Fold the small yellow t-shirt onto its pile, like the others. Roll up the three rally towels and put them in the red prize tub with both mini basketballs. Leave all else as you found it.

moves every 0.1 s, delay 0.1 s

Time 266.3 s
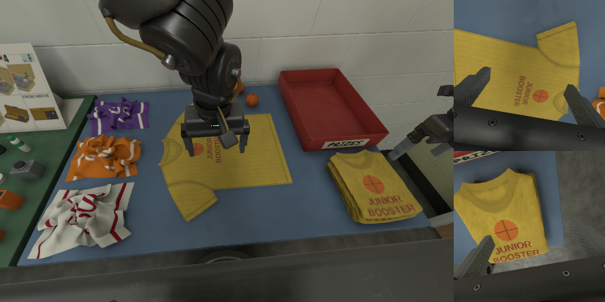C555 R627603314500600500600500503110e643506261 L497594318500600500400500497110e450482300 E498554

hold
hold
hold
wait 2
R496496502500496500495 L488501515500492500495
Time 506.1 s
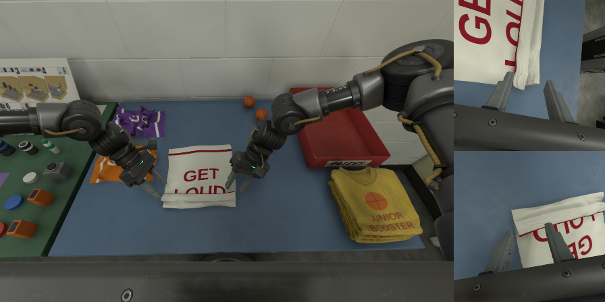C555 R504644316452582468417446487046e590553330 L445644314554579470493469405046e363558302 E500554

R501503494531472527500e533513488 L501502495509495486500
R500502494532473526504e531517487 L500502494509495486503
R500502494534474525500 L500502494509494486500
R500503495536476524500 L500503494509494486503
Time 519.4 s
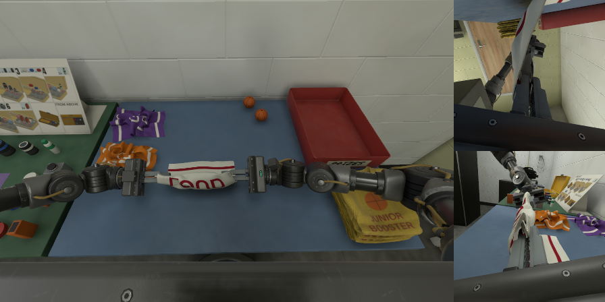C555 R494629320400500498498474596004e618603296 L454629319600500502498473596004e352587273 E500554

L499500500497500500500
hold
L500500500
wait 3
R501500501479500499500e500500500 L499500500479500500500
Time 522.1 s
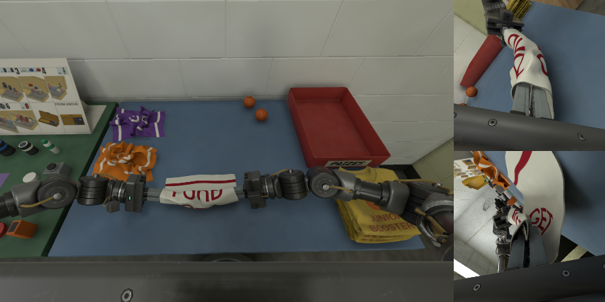C555 R494644308406535498532583454004e618609291 L455644308593535503470583452004e349587266 E500554

R500504496500500495500
hold
hold
hold
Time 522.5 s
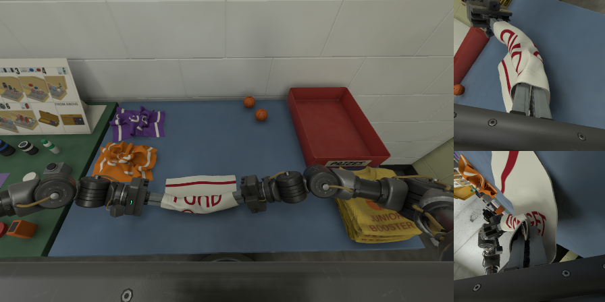C555 R494646307409542498538580454004e617608292 L455646306591542502464580453004e349586267 E500554

hold
R501499500500500500510 L500500500500500500510
R501500501500500500503 L500500500500500501503
R500500501500500500505 L500500500500500501505
R500500500
hold
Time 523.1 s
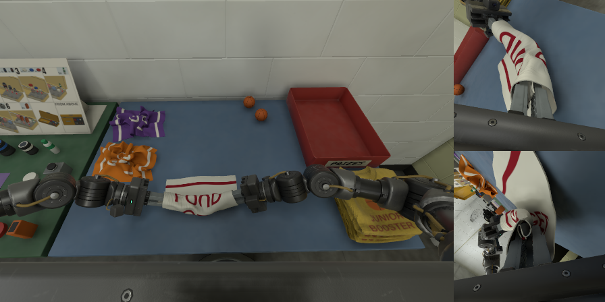C555 R494646307409542498538580454005e617608292 L455646306590543502463580453007e349586267 E500554

hold
R503499500 L497499499
R509498500 L491497499
R514496500 L485496499
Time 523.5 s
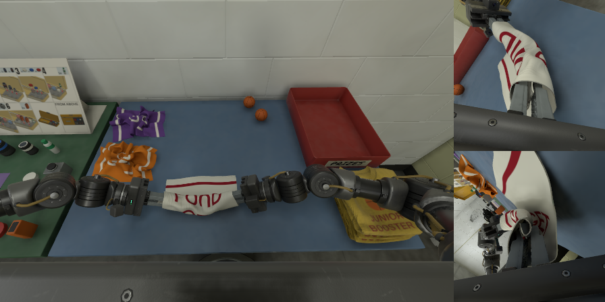C555 R495646307409542498538580454008e618608291 L454646306590543502463580453008e349585266 E500554

R517496500 L484496499
R519495500 L481496499
R523495501e518484494 L478495500
R526494501 L474494500
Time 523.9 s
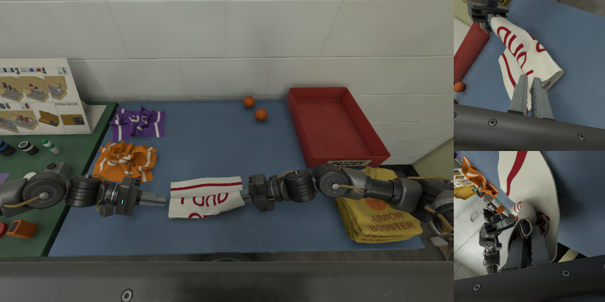C555 R502644307409542498538580454008e625603288 L447644306590543502463580452008e346580263 E500554

R527494501 L473494499
R522495500511494500506 L478495499511505500506
R511498500532484500500 L489497500532515500500
R502499500549477501508 L498499501549523501511
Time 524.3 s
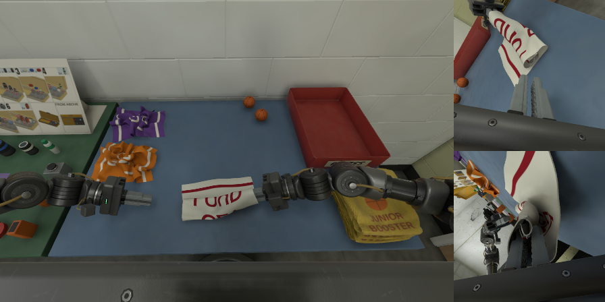C554 R511642308409542498540585465014e631598286 L437643306590543502461584463008e343576260 E500554

R499500501555474502500 L501501500555526502500
R499500501557473502505e500496504 L501500500557527502506e500497503
R499500500557473502500 L501500499557527502500
R499500499558474502505 L501500500558527502505
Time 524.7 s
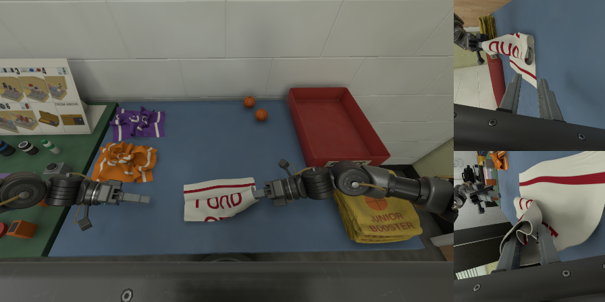C555 R511642308409542497536581546024e631597287 L437643306591542502461581544025e343575260 E500554

R499501500558474502500 L501501500557527502500
R499501500557474501506e500496504 L501500500557527502505
R499500500557473501500 L501500500557527502500
R499500500557473501505 L501500500557527501506
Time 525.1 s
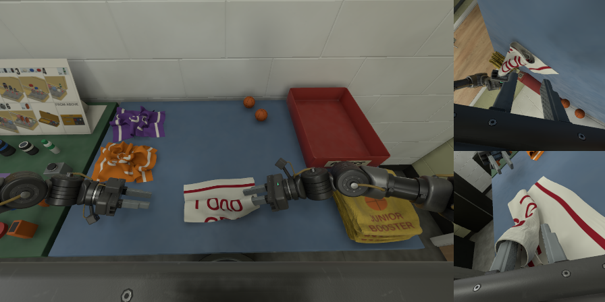C555 R511643308409542498508521597035e631596288 L438643306590543502488521597035e343575261 E500554

R499500500557473502500 L501500500557526501500
R500500500557474502505 L501500500557526502505e500497503
R500500500557474502500 L501500500557526502500
R500500500557474502506e500495505 L500500500557527502505
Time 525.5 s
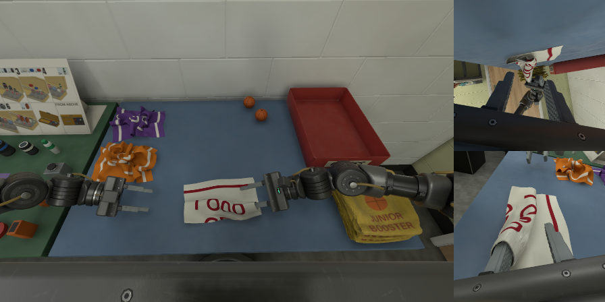C555 R511643308409542498473447580045e631595288 L438643306591542503523447582046e344574262 E500554

R499500500557473501500 L500500500557527502500
R499500500557473501505 L501500500557527502506
R499500499557474502500 L501500500556526502500
R499500499557474502505 L501500499557527501505
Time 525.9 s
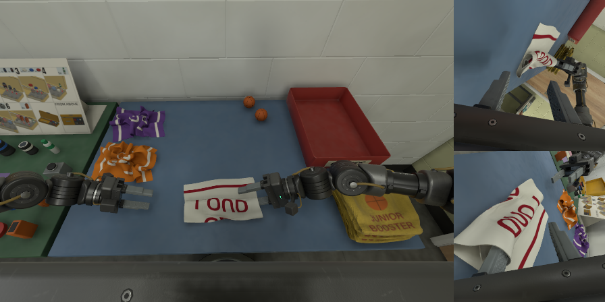C555 R510643308410543498457410506056e630594290 L439643306590543502542410508057e344574262 E500554

R500500499556474502500 L501500500557527501500
R499500500557473502505e499495505 L501501500557527502505
R499501500557473502500 L501501500556526502500
R499500501557474501506 L501500500557526502506
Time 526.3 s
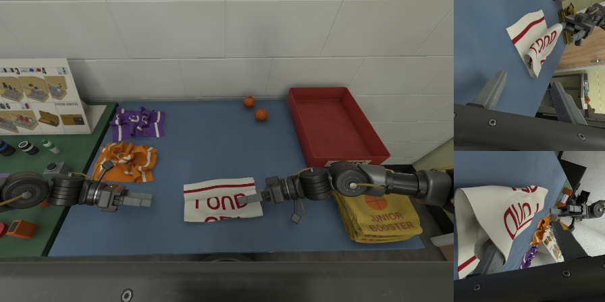C555 R510643307409542498472436428066e630593291 L439643306590543502532436430067e344574262 E500554

R500500500557474501500 L501499500557527501500e500497503
R500500500545479501500 L501499500545521501500
R500500500524488501500 L500500500524511501500
hold
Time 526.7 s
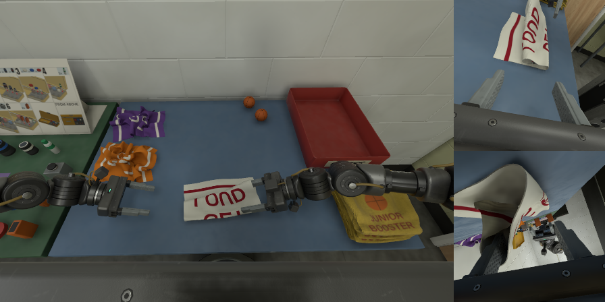C555 R510643308410543498501498400072e630592292 L439643306591542502504498400073e344573263 E500554

L500500500501501500500
hold
hold
R500500500
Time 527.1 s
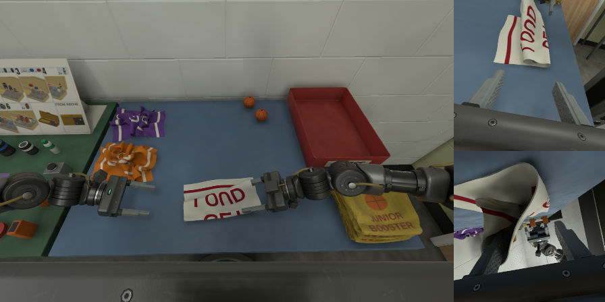C555 R510643308409542498503500400072e630592292 L439643306591542502502500400073e344574263 E500554

hold
hold
hold
hold
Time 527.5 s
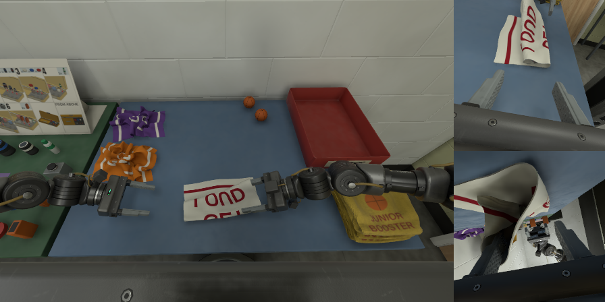C555 R510643308409542498503500400072e630592292 L439643306591542502502500400073e344574263 E500554

hold
hold
hold
R500506498500500493497 L503500502500500507494
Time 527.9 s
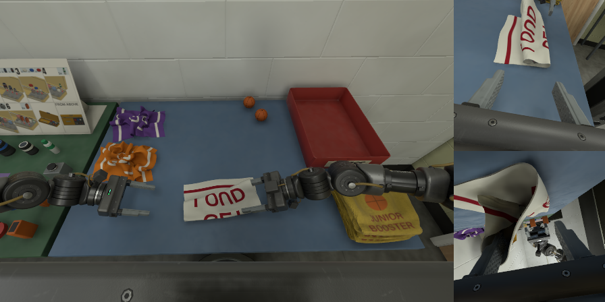C555 R510643308409542498503500400072e630592292 L439643306591542502502500400073e344574263 E500554

R500512496501500487494 L506501504499500514489
R501513495501500483500 L508501506499500518500
R502511496500500482497 L509501506499500518494
R502508498500500481500e482484529 L510500506500500518500
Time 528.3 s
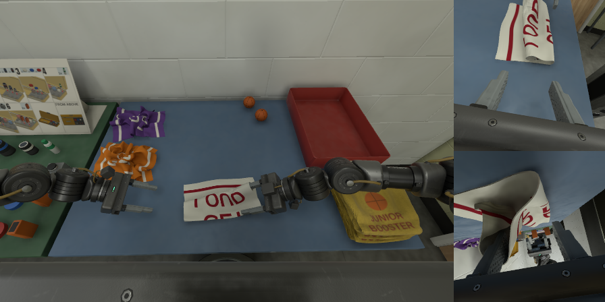C555 R510647306418557498502500400063e626590298 L441643307581558502502500400056e345573268 E500554

R502506498501500481497 L510501506500500518494
R503504499501500481500 L510502506499500519500
R504502499500500481495 L511502506499500519500
R505498501500499480500 L512501506499500518500
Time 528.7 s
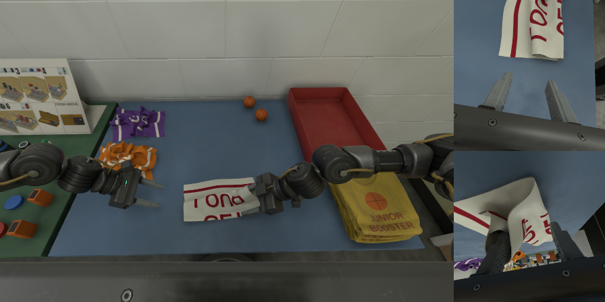C554 R511649306435576499502500400055e616582311 L446644310564577501503500400050e351573281 E500554

R507495502500499480495 L513501506499500518495e530497550
R508492504501500480500 L514501506499500518500e536495554
R509490505501500479496 L515501507499499519500e545493558
R509489507501500480500 L517502507499499519500e551493557
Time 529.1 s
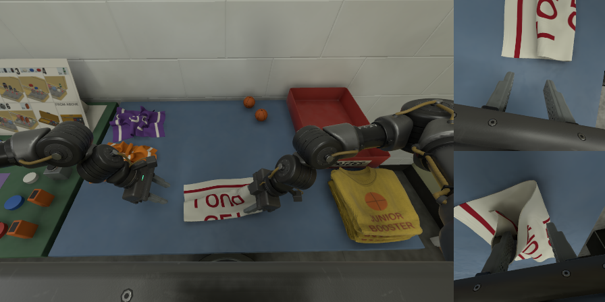C555 R514647307458591499502500400046e599568325 L451644312543590501503499400045e364572301 E500554

R508488510500500481496 L518502507499499519495e559483558
R507489513500500482500 L518502507499498518500e564476553
R506488516500500482496 L519501507499498518500e569471548
R505487518500500483500e457461508 L520502507499498518500e574471541
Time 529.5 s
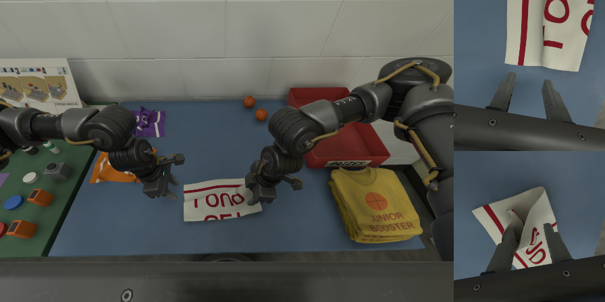C555 R517643311483598500502500400038e581554332 L458645315520598500505499400040e389564322 E500554

R504486519501500485500e461459504 L519502506500498518500e574473533
R503490514501500490500e475471501 L512501504500498512500e549482518
R501496505 L505500501500499505497
L500500500500500501497
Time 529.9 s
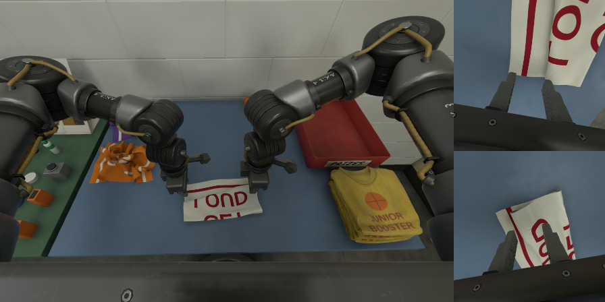C555 R518638317500600500502500400038e570543333 L464646317500600500508500400040e409557331 E500554

L499500500500500500497
hold
hold
hold
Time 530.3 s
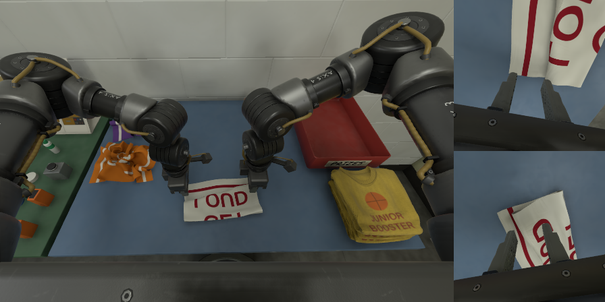C555 R518638317500600500502500400038e570543333 L464646317499600500508500400037e409557331 E500554

R501509508500499500490 L500503500
R501518516500497500480 L500507501500499499503e500499500
R502523520500497500500 L500510502500498500500e502498501
R502523520500497500487 L501509503500498500505e504498501
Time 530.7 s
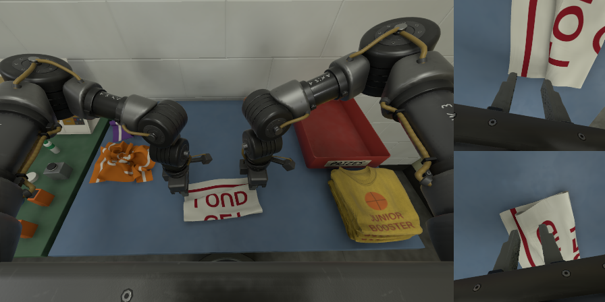C554 R519643321500600500505500400018e571547333 L464648318500600500509500400039e410556331 E500554

R502522520500497500500 L501509502500498500500e503499501
R502522518500497500500 L500509501500498500500e502499501
R500518512 L500509501500498500500
R500516504 L500509502500498500500
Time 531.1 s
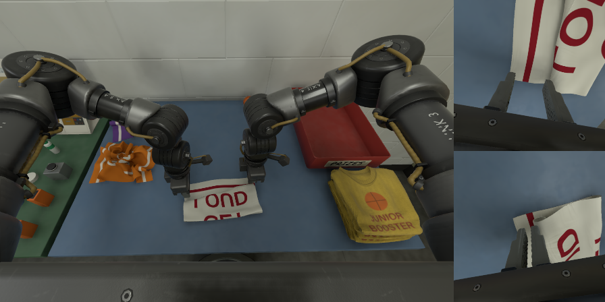C555 R519652329500600500509500400008e572553333 L464652319500600500512500401042e411557331 E500554

R500513500 L500510502500498500500
R500512499500499500512 L500509502500498500503
R500508498 L500507501
R500503496500500500524 L500505500
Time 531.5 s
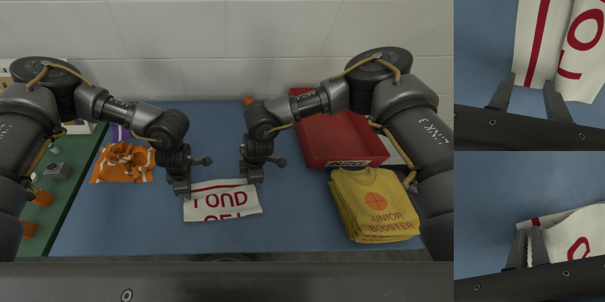C555 R519657329500600500510500400014e571557333 L464655319500600500515500401045e411560331 E500554

R500500494 L500504500
R500500494500500501512 L500504500
R500500494 L500503500
R501500495500500500500 L500503500
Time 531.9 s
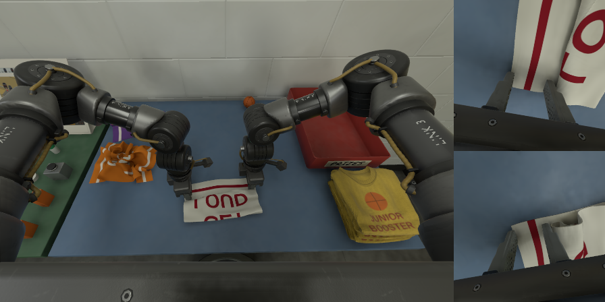C555 R519658327500600500509500400044e572558333 L464657319500600500515500401045e411561331 E500554

R501501496 L500503500
R500503498 L500503500
L500502500
L500502500500500500497
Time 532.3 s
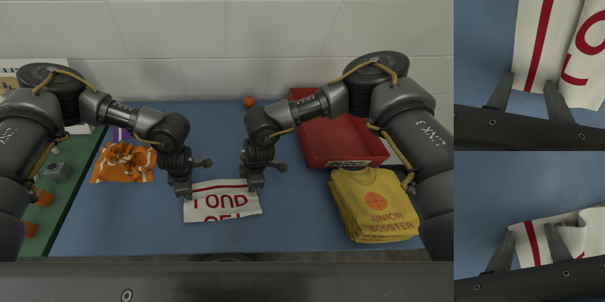C554 R519658326500600500509500400044e571558333 L464658320500600500515500401045e411562331 E500554

hold
R500502500500500500494 L500502500500500500492
hold
hold
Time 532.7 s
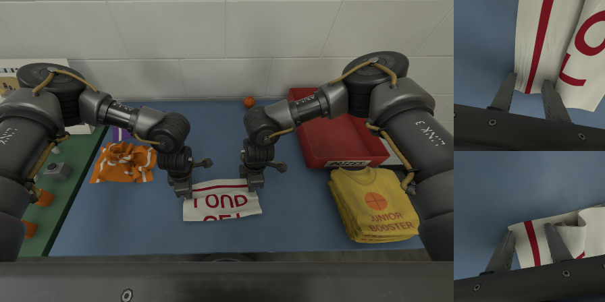C554 R519658326500600500509500400044e571558333 L464658320500600500515500401037e411562331 E500554

hold
hold
hold
R500502500500500500493 L500502500500500500494
hold
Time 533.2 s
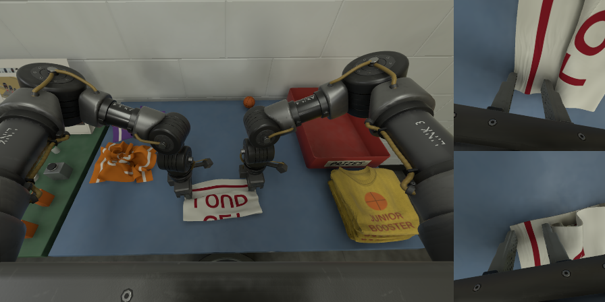C554 R519658326500600500509500400031e571558333 L464658320500600500515500401037e411562331 E500554

hold
hold
R500502500500500500494 L500502500500500500494
hold
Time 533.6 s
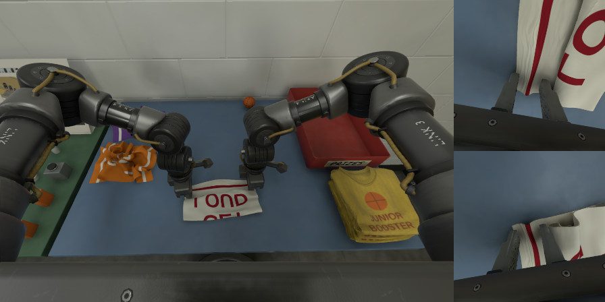C554 R519658326500600500509500400025e571558333 L464658320500600500515500401026e411562331 E500554

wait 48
R500502500500500500493 L500502500500500500493
hold
hold
R500502501 L500502500500500500504
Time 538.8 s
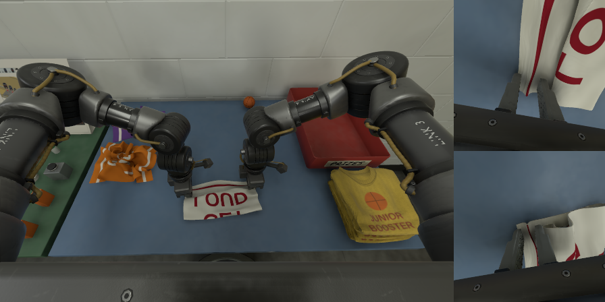C554 R519658326500600500509500400019e571558333 L464658320500600500515500401026e411562331 E500554

hold
hold
L500502500500500500508
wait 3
R500502501500500500494 L500502500500500500493
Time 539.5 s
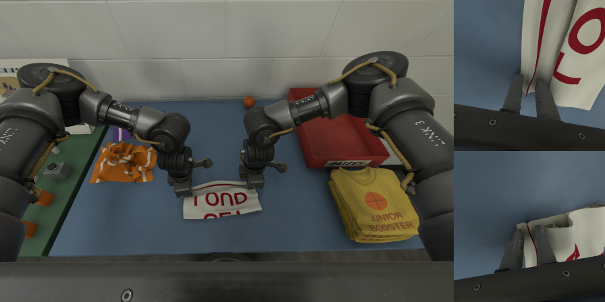C554 R519658326500600500509500400018e571558333 L464658320500600500515500401019e411562331 E500554

hold
hold
hold
R500502500500500500495 L500502500500500500496
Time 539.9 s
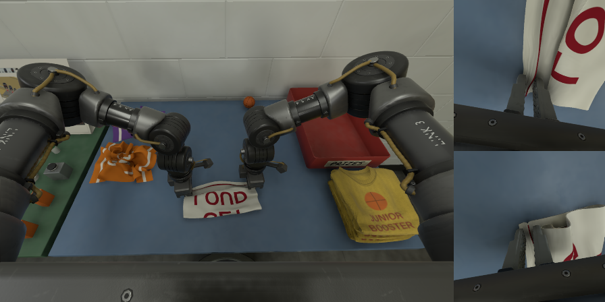C554 R519658326500600500509500400013e571558333 L464658320500600500515500401013e411562331 E500554

hold
L499502500500500500497
hold
R500502500500500500495
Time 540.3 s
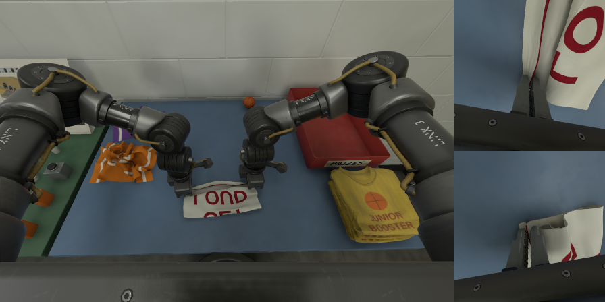C554 R519658326500600500509500400006e571558333 L464658320500600500515500401003e411562331 E500554

hold
hold
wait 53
R500490502 L499490502500501500500
R499479503501500500500 L498478504
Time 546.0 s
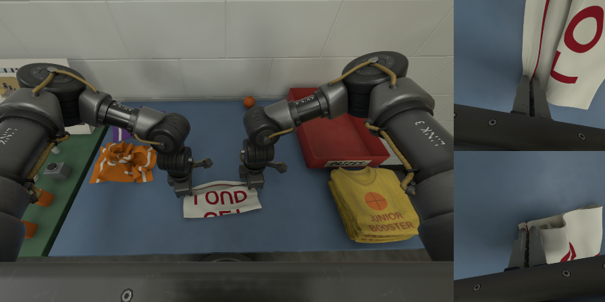C554 R519658326500600500509500400003e571557333 L464658320500600500515500401003e411561331 E500554

R498470505 L498469507501501500500
R498467505501500500500 L498467507501501500500
R497465508502500500500 L497466511502502500500e496465499
R495463511502500500500 L495464514502502500500e498455497
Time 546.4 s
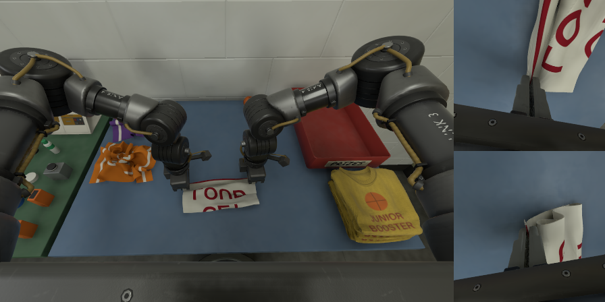C554 R519646328500600502509502400003e572547333 L463646322500600502513502401003e409550331 E500554

R494462514502501500500 L492462517503502501500e494455495
R492460517503501500500 L491460519503502500500e490461492
R490460520504501500500 L490460522503502500500
R489460522504501500500e491461493 L489460524503502500500
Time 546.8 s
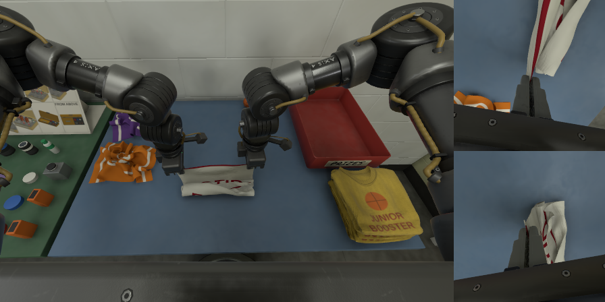C555 R516631334500600505508505400003e571535332 L460631329500600506510506401003e405533328 E500554

R489462523503502500500e489459491 L489461525504502501500
R490461524503502500500e490462490 L490461525504502501500e492465487
R491462524504502500500e492471491 L491462526504501500500e495462485
R491462525504501501500e492475492 L490462528503501500500e494467485
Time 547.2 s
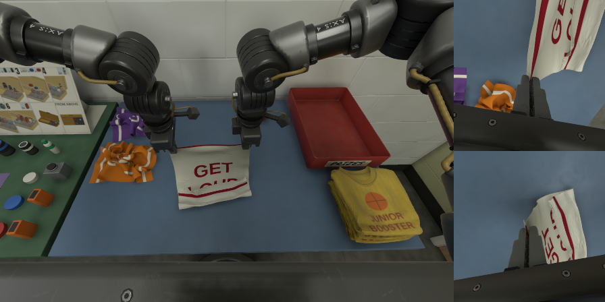C555 R512615343500600510506510401003e567520328 L456615339500599511507511401003e401520322 E500554

R490464527504501501500 L490463530504502501500e494475487
R489463531504501500500 L489463532504502501500e495480489
R489464532504501500500 L488464533504502501500e497482490
R489464532505501500500 L489465534504502500500e499483491
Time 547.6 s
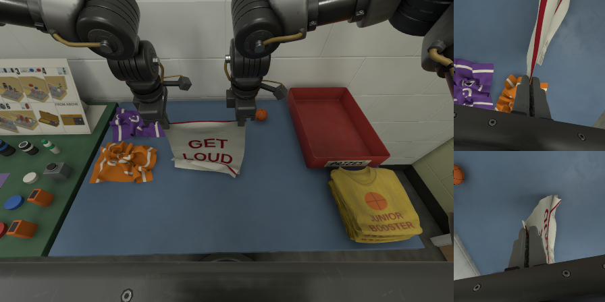C555 R508600354500599515504515401003e562512325 L452600351499599515505515401003e399511318 E500554

R490465532505501500500e481478488 L490465534504502500500
R491467531505501500500e479478487 L491467532505501501500
R492469529505501501500e481481488 L492469529505501501500
R494471526505501501500e484487491 L493471528505501501500
